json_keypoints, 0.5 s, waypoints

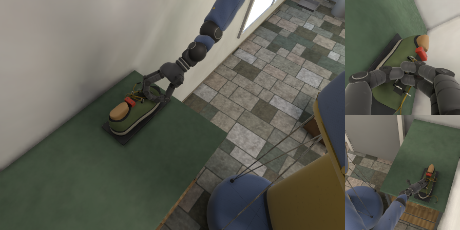R 667 -308 95, 69 48 -55, 68 -14 72, 0, tips 0 -9 158, 15 5 158, -15 7 159. Base. Camera 585 218 792, -2 -54 -84, -100 -4 5
{"arm": {"points": [584.5, -365.0, 161.2, 660.2, -306.3, 88.2, 673.7, -309.0, 102.6], "thumb": [0.0, -8.7, 157.6], "index": [15.2, 5.3, 158.2], "middle": [-15.2, 7.5, 159.2]}, "base": [0.0, 0.0, 0.000]}

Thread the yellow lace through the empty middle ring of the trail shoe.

{"arm": {"points": [583.5, -361.1, 164.6, 659.8, -305.7, 89.7, 673.5, -308.8, 103.9], "thumb": [0.0, -2.6, 154.7], "index": [15.2, 1.9, 157.2], "middle": [-15.2, 3.0, 157.6]}}
